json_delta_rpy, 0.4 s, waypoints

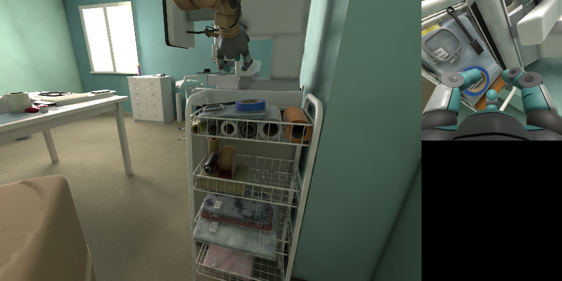R 379 -681 1119, 47 -51 -72, -30 -86 41, 41, tips 0 -31 120, 27 15 119, -27 15 119. Camera -250 -277 1121, 84 -41 -36, -44 -90 0

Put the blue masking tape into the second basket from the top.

{"arm": {"position": {"x": 0.5, "y": 0.2, "z": -94.5}, "thumb": {"thumb_x": 0.0, "thumb_y": -0.1, "thumb_z": 0.0}, "index": {"index_x": 0.4, "index_y": -0.1, "index_z": 0.1}, "middle": {"middle_x": -0.4, "middle_y": -0.1, "middle_z": 0.1}}}
